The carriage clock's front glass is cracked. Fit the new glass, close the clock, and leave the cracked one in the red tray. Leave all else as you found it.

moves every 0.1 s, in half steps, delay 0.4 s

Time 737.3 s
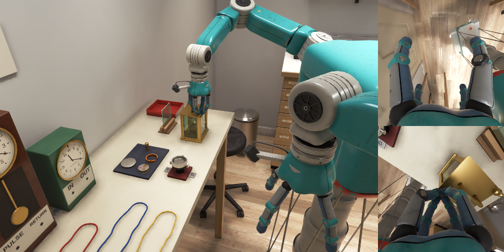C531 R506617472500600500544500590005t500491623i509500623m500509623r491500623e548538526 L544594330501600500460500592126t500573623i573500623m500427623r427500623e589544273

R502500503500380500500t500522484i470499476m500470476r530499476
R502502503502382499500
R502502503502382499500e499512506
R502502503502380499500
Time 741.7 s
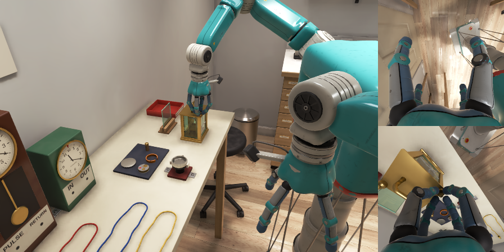C531 R506617472500600500472500404015t500486623i514500623m500514623r486500623e550522513 L544594331501600500460500592126t500573623i573500623m500427623r427500623e589544273

R502496499500494500500t500505500m500494500
R500498500500494500500t500505500i495500500m500494500r506500500
R501498502500484500500t500502500i495500500m500498499r501500499
R503498500500446500500t500502499i498500499m500496498r503500498
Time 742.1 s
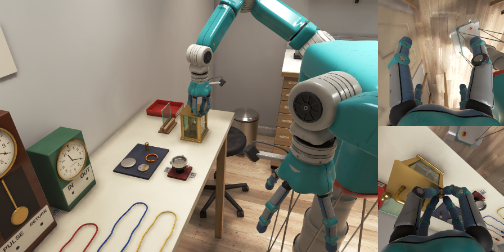C531 R507618472500600500452500412015t500486623i514500623m500514623r486500623e550522512 L544594331501600500460500592126t500573623i573500623m500427623r427500623e589544273

R503500500502404499500t500506497i492500496m500490495r509500495
R501500502502386499500t500508496i491500494m500488494r512500494e495520519
R501500502500382500500t500509495i490500494m500488493r513500493
R501500502500380500500t500509495i489500494m500488493r513500493
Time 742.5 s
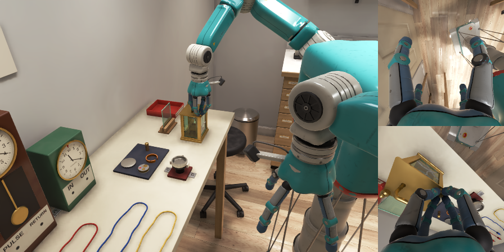C531 R507617472500600500458500409008t500489624i511500624m500511624r489500624e550522513 L545594330501600500460500592126t500573623i573500623m500427623r427500623e589544273

R501500502501380502500t500510494i488500493m500487492r514500492
R501500502501382502500t500511494i487500493m500485492r516500492
R501500502502382499500t500512493i486500491m500484491r517500491
R501500502502382499500e497518510
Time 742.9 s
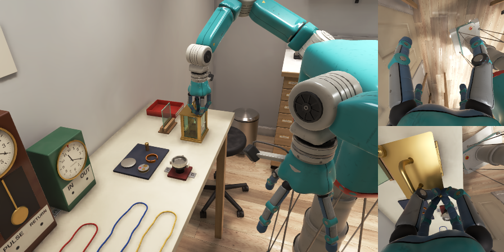C531 R507617472500600500535500406006t500490623i509500622m500509623r490500623e549526518 L544594330500600500460500592126t500573623i573500623m500427623r427500623e589544273

R501500502500382500500
R501500502501380502500
R501500502501380502500
R501500502500380500500e498514507
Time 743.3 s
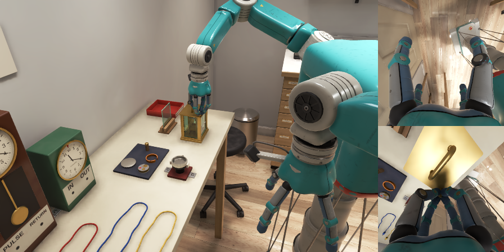C531 R507617472500600500595500468005t500490623i509500623m500509623r490500623e549532522 L545594330501600500460500592126t500573623i573500623m500427623r427500623e589544273

R503500500502382499500
R503500500503382500500
R503500500500380500500
R503500500500380500500i485499491r516499490e499514508
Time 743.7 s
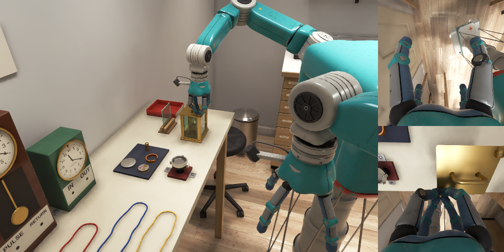C531 R507617472500600500584500554005t500490623i509500622m500509623r490500623e549536525 L545594330501600500460500592126t500573623i573500623m500427623r427500623e589544273

R503500500500382500500
R503500500500382500500
R504500502500380500500e499512506
R504500502502380499500
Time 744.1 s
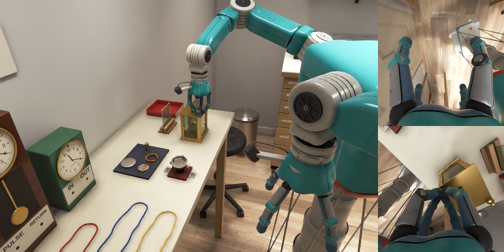C531 R506617472500600500511500599005t500490623i509500622m500509623r491500623e548539526 L544594330501600500460500592126t500573623i573500623m500427623r427500623e589544273

R504500502502382499500
R504500502500382500500
R504500502500380500500i484499491r516499491e501510504
R504500502502380499500
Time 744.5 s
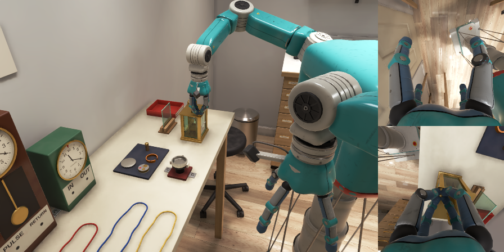C531 R506617472500600500429500571005t500490623i509500623m500509623r491500623e548541528 L544594330501600500460500592126t500573623i573500623m500427623r427500623e589544273

R504500502502390499500i484499490r516499491
R502500503502430499500
hold
R504500502500496500500i484499490r515499491
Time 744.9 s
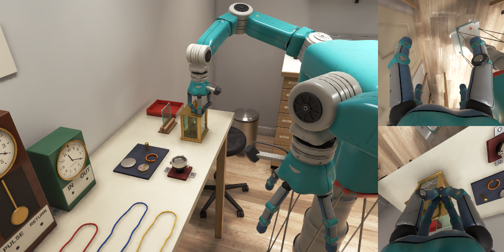C531 R506617472500600500401500490005t500491623i509500623m500509623r491500623e548544529 L544594330501600500460500592126t500573623i573500623m500427623r427500623e589544273

Ri484499490r515499491
Ri484499490r516499491
R502500503502502499500t500509495i488499493m500488493r512499493
R502500503502506499500t500503499i496500498m500496498r504500498
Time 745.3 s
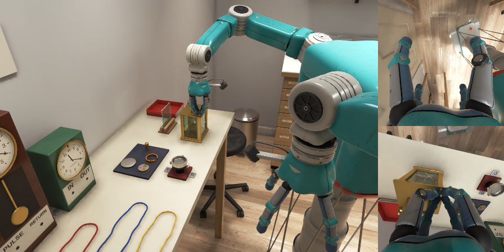C531 R506617471500600500420500440005t500491623i509500623m500509623r491500623e548546529 L544594330501600500460500592126t500573623i573500623m500427623r427500623e589544273

R502496503500516500500t500499500i501500500m500501500r499500500
R502492503500556500500t500498500i502500500m500502500r498500500e502484496
R502488503500598500500t500497500i503500500m500503500r497500500
R503490500500618500500t500497500r497500500
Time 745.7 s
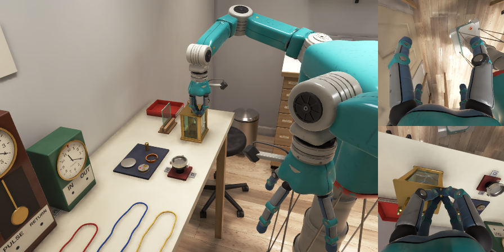C531 R506617471500600500420500440005t500491623i509500623m500509623r491500623e548546529 L544594330501600500460500592126t500573623i573500623m500427623r427500623e589544273

R502494499500620500500
R502496499498618501500m500502500r498500500e501486494
R502498499498618501500i501500500
R502498499498620501500
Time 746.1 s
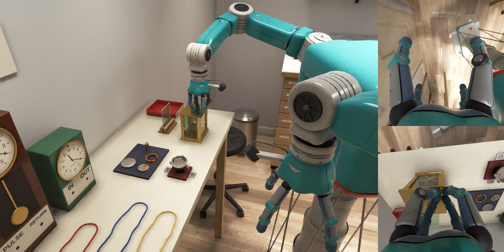C531 R506616472500600500403500476010t500489623i512500623m500511624r489500623e548544529 L544594330501600500460500592126t500573623i573500623m500427623r427500623e589544273

R502498499500620500500e501486492
R503496500499620498500
R502496499498620501500
R500496500498618501500e501482492
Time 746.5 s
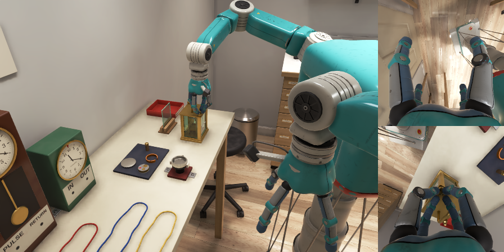C531 R507616472500600500420500560014t500487623i513500623m500513624r487500623e548541528 L544594330501600500460500592126t500573623i573500623m500427623r427500623e589544273

R501498502500618500500
R502498499500620500500
R502498499500620500500
R503496500498618501500e503480488
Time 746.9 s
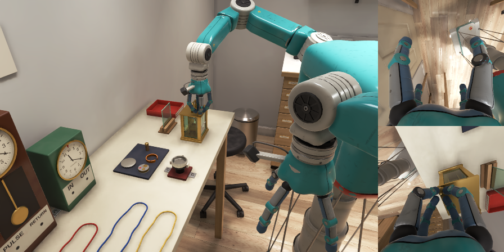C531 R507616472500600500498500600014t500487623i514500623m500514624r486500623e549539527 L544594330501600500460500592126t500573623i573500623m500427623r427500623e589544273

R503496500498618501500
R502496499500620500500
R500498500499620498500
R500498500498620501500e502478483
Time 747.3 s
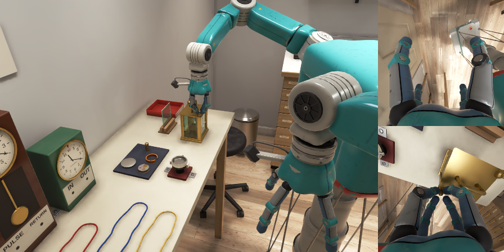C531 R507616472500600500576500564014t500487623i514500623m500514624r486500623e549535525 L544594330501600500460500592126t500573623i573500623m500427623r427500623e589544273

R503498500500620500500
R502496499500618500500
R502498499500618500500
R500500500500620500500e503476478
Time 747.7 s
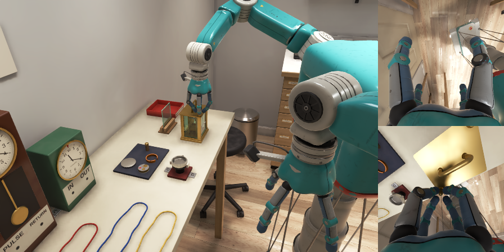C531 R506616472500600500598500481014t500487623i514500623m500514624r486500623e549531522 L544594330501600500460500592126t500573623i573500623m500427623r427500623e589544273

R502502499498620501500
R502504499498618501500
R503506500499610498500
R501504502499570498500
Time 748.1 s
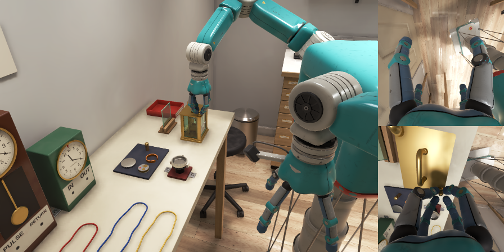C531 R507616472500600501547500412014t500487623i514500623m500514624r486500623e550526518 L544594330501600500460500592126t500573623i573500623m500427623r427500623e589544273

hold
hold
R502496499500500500500
hold
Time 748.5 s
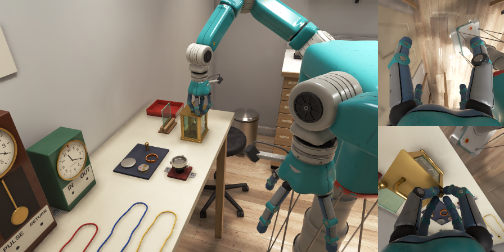C531 R507617472500600500462500407014t500487623i514500623m500514624r486500623e550522513 L545594330501600500460500592126t500573623i573500623m500427623r427500623e589544273

Rt500504500i496500500m500495500r504500500
R503498500501498502500t500505500i495500500m500494500r505500500
R503498500501496502500t500505500i495500500m500494500r505500500
R503498500500492500500t500499500i495500500m500499499r501500500
R500500500499484498500t500503498i496500498m500494497r505500497
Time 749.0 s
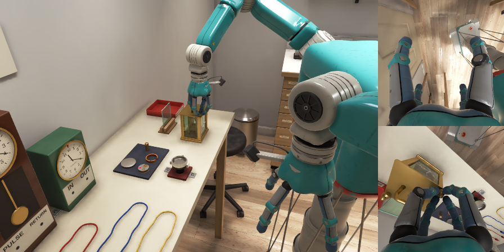C531 R507617472500600500452500412014t500487623i514500623m500514624r486500623e550522512 L544594330501600500460500592126t500573623i573500623m500427623r427500623e589544273

R501500502500446500500t500507496i492500495m500489494r511500494
R501500502500404500500t500508496m500490495
R501500502500384500500t500508496i491500495m500490495
R501500502501382502500t500508496i490500495m500489494r512500494e496520518
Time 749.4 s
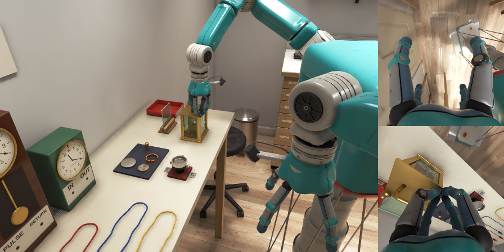C531 R507617472500600501455500411009t500489624i510500624m500511625r488500624e550521512 L545594330501600500460500592126t500573623i573500623m500427623r427500623e589544273

R501500502501382502500t500509495i489500494m500488493r513500493
R501500502503382500500t500510495i488500493m500487493r514500492
R501500502502382499500t500511494i486500492m500486492r515500491
R501500502500380500500i485500491m500484491r516500490
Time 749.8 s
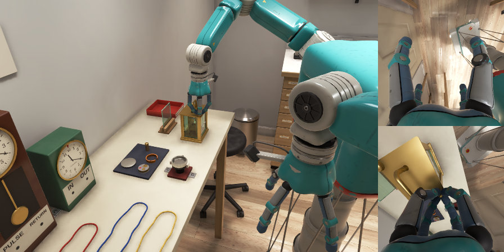C531 R507617472500600500503500400006t500490623i509500623m500509623r490500623e550526517 L544594330501600500460500592126t500573623i573500623m500427623r427500623e589544273

R501500502500380500500e497518512
R501500502501382502500
R501500502501382502500
R501500502501380502500
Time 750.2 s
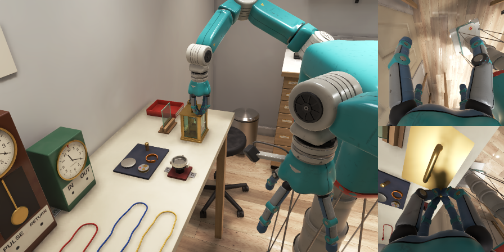C531 R507617472500600500585500448005t500490623i509500623m500509623r490500623e549530520 L545594330501600500460500592126t500573623i573500623m500427623r427500623e589544273

R501500502502380499500
R503500500502382499500t500512493i485499491r516499491e498514507
R503500500500382500500
R503500500500380500500
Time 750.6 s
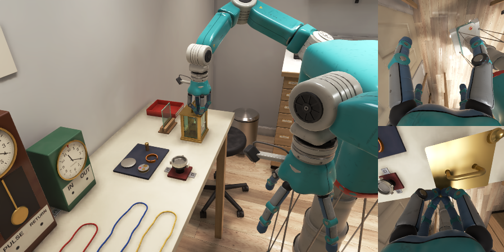C531 R507617472500600500594500534005t500490623i509500623m500509623r490500623e549534524 L545594330501600500460500592126t500573623i573500623m500427623r427500623e589544273

R503500500500380500500e499512506
R503500500500382500500
R504500502500382500500
R504500502500380500500i485499491m500485491r516499491
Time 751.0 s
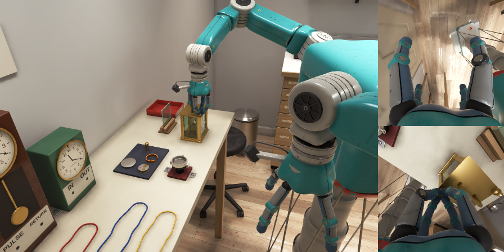C531 R506617472500600500543499590005t500490623i509500623m500509623r491500623e548538525 L544594330501600500460500592126t500573623i573500623m500427623r427500623e589544273

R504500502502380499500i485499491r516499491e499512506
R504500502502382499500i485499491r515499491
R504500502500382500500i485498491r515498491
R504500502500380500500i485498491r515498491e501512507
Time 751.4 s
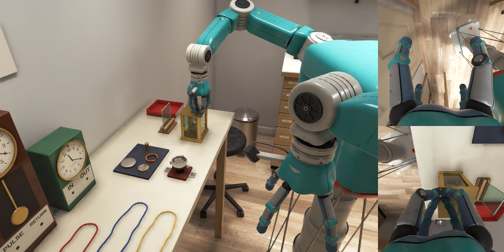C531 R506617472500600500447500585005t500491623i509500623m500509623r491500623e548541527 L544594330501600500460500592126t500573623i573500623m500427623r427500623e589544273

R504500502502380499500i485498491r515498491
R502500503502388499500i485498491r515498491
R502500503502430499500i485498491r515498491
Ri485498491r515498491
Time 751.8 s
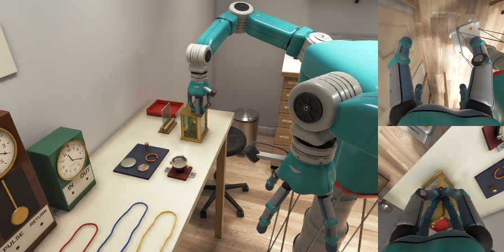C531 R506617472500600500403500523005t500491623i509500623m500509623r491500623e548544528 L544594330501600500460500592126t500573623i573500623m500427623r427500623e589544273

Ri485498491r515498491
R502500503500500500500i485498491r515498491
Ri485498491m500485492r515498491
Rt500509495i488498493m500489494r512498493
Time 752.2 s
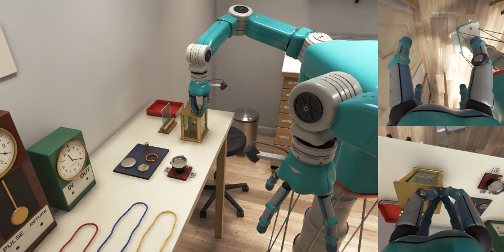C531 R506617471500600500419500442005t500491623i509500623m500509623r491500623e548546529 L544594330501600500460500592126t500573623i573500623m500427623r427500623e589544273

R502498503502506499500t500503498i496499498m500496498r504499498
R502496503502516499500t500499500i501500500m500501500r499500500
R502492503500552500500t500498500i502500500m500502500r498500500e503486498
R502488503500592500500t500497500i503500500m500503500r497500500e505478496
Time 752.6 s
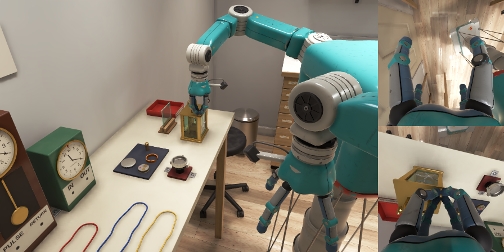C531 R506617471500600500420500440005t500491623i509500623m500509623r491500623e548546529 L544594330501600500460500592126t500573623i573500623m500427623r427500623e589544273

R503488500500610500500t500497500
R502494499498612501500
R502498499498612501500m500502500
R503498500500612500500i501500500r499500500e501486494
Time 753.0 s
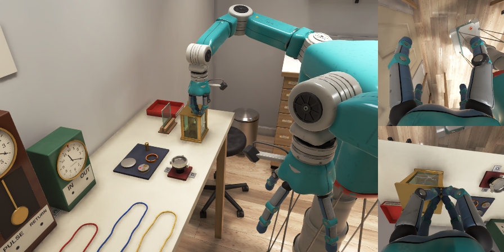C531 R506617472500600500411500455009t500489623i511500623m500511624r489500623e548545529 L544594330501600500460500592126t500573623i573500623m500427623r427500623e589544273

R502496499500612500500r499500500
R502496499498612501500
R501498502498612501500e502486493
R501498502500612500500
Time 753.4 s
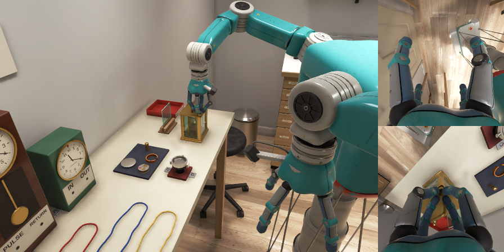C531 R507616472500600500407500536013t500486623i513500623m500513623r487500623e548542528 L544594330501600500460500592126t500573623i573500623m500427623r427500623e589544273

R502496499499612498500
R502496499498612501500e501486492
R500498500498612501500
R502498499500612500500
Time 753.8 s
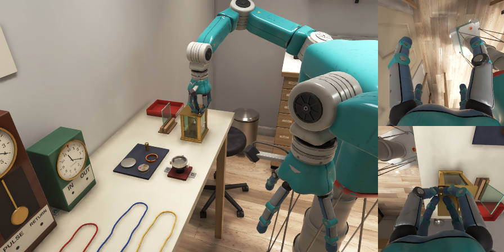C531 R507616472500600500464500593014t500486623i514500623m500514623r486500623e549539527 L544594331501600500460500592126t500573623i573500623m500427623r427500623e589544273

R503498500500612500500e501482489
R503496500500612500500
R502496499500612500500
R502498499498612501500
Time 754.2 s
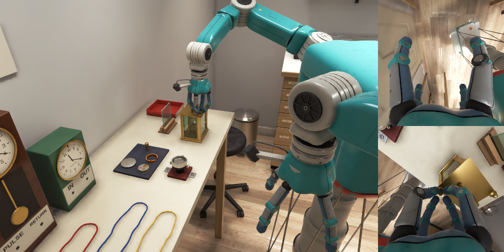C531 R506616472500600500545500589014t500486623i514500623m500514623r486500623e549536525 L544594331501600500460500592126t500573623i573500623m500427623r427500623e589544273

R500498500498612501500e502480486
R501498502500612500500
R502498499499612498500
R502502499500610500500
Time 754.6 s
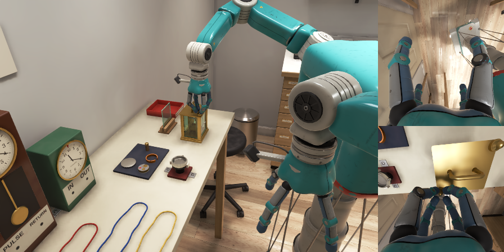C531 R507616472500600501597500525014t500486623i514500623m500514623r486500623e549533523 L544594330501600500460500592126t500573623i573500623m500427623r427500623e589544273

R502506499500610500500e500480480
R503506500498604501500
R502502499498566501500
R501500502500524500500
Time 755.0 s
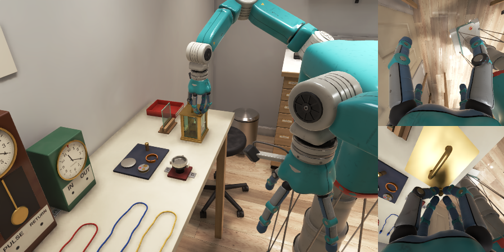C531 R507616472500600500583500445014t500486623i514500623m500514623r486500623e550529520 L544594330501600500460500592126t500573623i573500623m500427623r427500623e589544273

R501498502
hold
Rt500504500i496500500m500495500r504500500
R502498499500498500500t500505500i495500500r505500500
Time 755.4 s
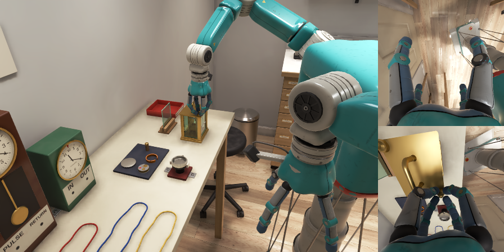C531 R507617472500600500529500404014t500486623i514500623m500514623r486500623e550525517 L544594330501600500460500592126t500573623i573500623m500427623r427500623e589544273

R501498502500496500500t500505500i495500500m500494500r505500500
R501498502500492500500t500501499i498500499m500498499r501500499
R503498500500484500500t500505497i493500496m500492495r507500496
R503500500500448500500t500506496i491500495m500490494r509500495
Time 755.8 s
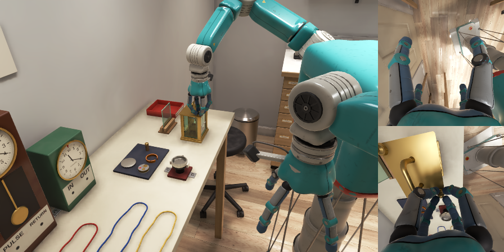C531 R507617472500600500528500404011t500488623i512500623m500512624r487500623e549525517 L544594330501600500460500592126t500573623i573500623m500427623r427500623e589544273

R501498502500410500500t500507497r510500495
R501498502502394499500t500507497i491500496m500491496r510500495
R501500502503390500500t500508496i490500495m500490495r511500494e497518512
R501500502501388502500t500509495i489500494m500488494r512500493
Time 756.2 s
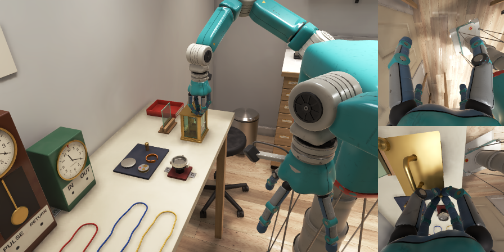C531 R507617472500600500539500408007t500490623i510500623m500510623r489500623e549526517 L544594330501600500460500592126t500573623i573500623m500427623r427500623e589544273

R501500502500388500500i488500493m500487493r514500493
R501500502500388500500t500510494i487500492m500486492r515500492
R501500502500388500500t500511493i486500491m500485491r516500491e499514508
R503500500500388500500
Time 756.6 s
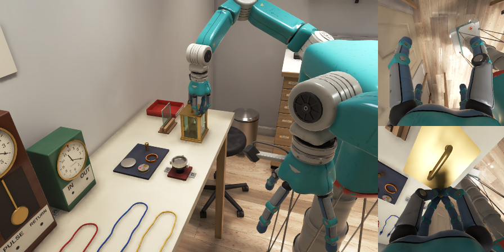C531 R507617472500600501588500453006t500490623i509500623m500509623r490500623e549530520 L544594330501600500460500592126t500573623i573500623m500427623r427500623e589544273

R503500500503390500500
R503500500501390502500
R503500500500388500500
R503500500500388500500e498512507
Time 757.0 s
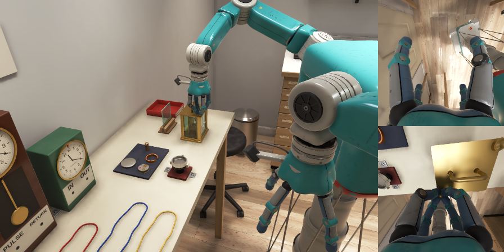C531 R506617472500600500590500544005t500491623i509500622m500509623r490500623e549534523 L544594330501600500460500592126t500573623i573500623m500427623r427500623e589544273

R503500500500388500500
R504500502500388500500
R504500502502388499500
R504500502503388500500e498512504
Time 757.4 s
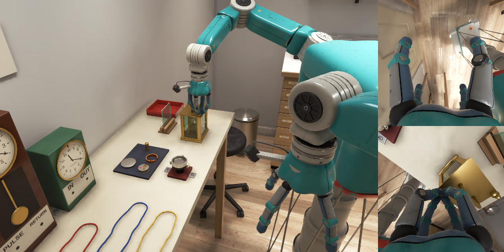C531 R506617472500600500528500596005t500491622i509500622m500509623r490500623e548538526 L544594330501600500460500592126t500573623i573500623m500427623r427500623e589544273

R502500503500388500500
R502500503500388500500
R502500503500390500500e500510503
R502500503502390499500
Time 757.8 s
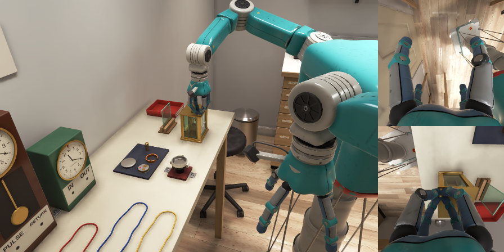C531 R506617472500600500447500585005t500491622i509500622m500509623r491500623e548540527 L544594330501600500460500592126t500573623i573500623m500427623r427500623e589544273

R502500503502388499500
R502500503502388499500
R502500503500396500500e498506501
R502500503500434500500
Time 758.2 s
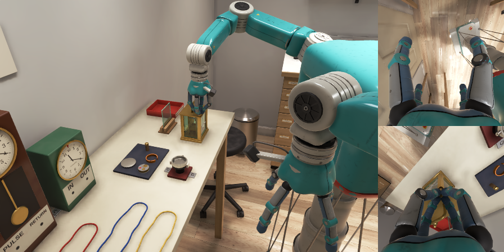C531 R506617472500600500402500518005t500491622i509500622m500509623r491500623e548543528 L544594330501600500460500592126t500573623i573500623m500427623r427500623e589544273

hold
hold
hold
R502498503502504499500t500505497i492500496m500492496r508500496
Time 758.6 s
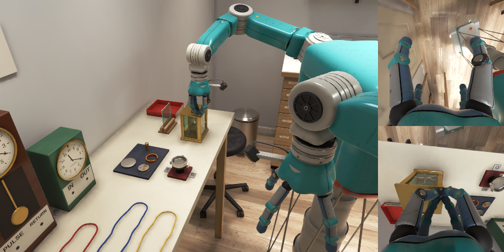C531 R506617471500600500417500444005t500491622i509500622m500509623r491500623e548545529 L544594330501600500460500592126t500573623i573500623m500427623r427500623e589544273

R502496503502516499500t500501500i499500500m500499500r501500500
R502494503500556500500t500498500i502500500m500502500r498500500
R502492503500594500500t500497500i503500500m500503500r497500500
R503492500500612500500t500496499i503500499m500503499r496500499
R502494499500616500500t500495500i504500499m500505499r495500500e501486494
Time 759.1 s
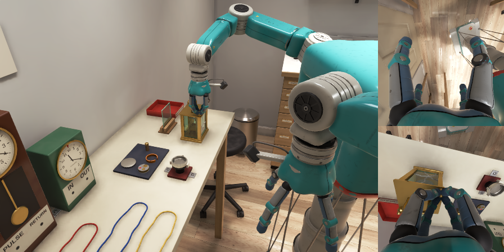C531 R506617471500600500420500440005t500491622i509500622m500509623r491500623e548545529 L544594330501600500460500592126t500573623i573500623m500427623r427500623e589544273

R502496499500616500500i504500500m500504500
R500498500500616500500r497500501
R500498500498616501500t500499501e502484493
R502496499498616501500
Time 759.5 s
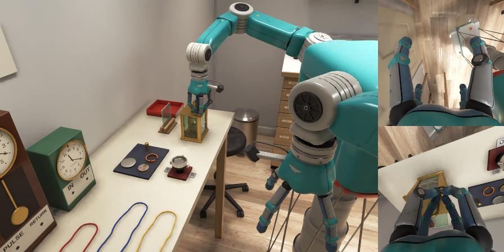C531 R507616472500600500400500496011t500488622i513500623m500512623r488500623e548544529 L544594331501600500460500592126t500573623i573500623m500427623r427500623e589544273

R504496499500614500500t500499500r499500500
R503498500500614500500
R500498500500616500500e501482492
R500496500500616500500
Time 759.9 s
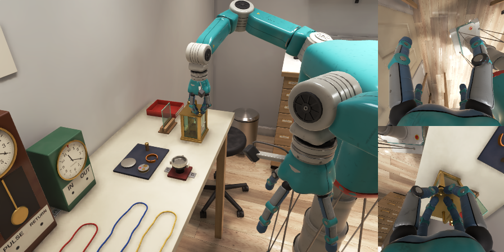C531 R506616472500600500425500566018t500484623i516500623m500516623r484500623e548541527 L544594330501600500460500592126t500573623i573500623m500427623r427500623e589544273

R502496499498616501500
R503498500498616501500
R501498502500614500500e501482489
R502496499500614500500
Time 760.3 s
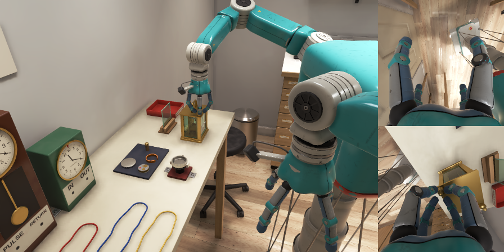C531 R507616472500600500512500599020t500483623i516500623m500516623r484500623e549538526 L544594331501600500460500592126t500573623i573500623m500427623r427500623e589544273

R500496497500616500500
R502498499500616500500e502480486
R501498502498616501500
R503498500498614501500
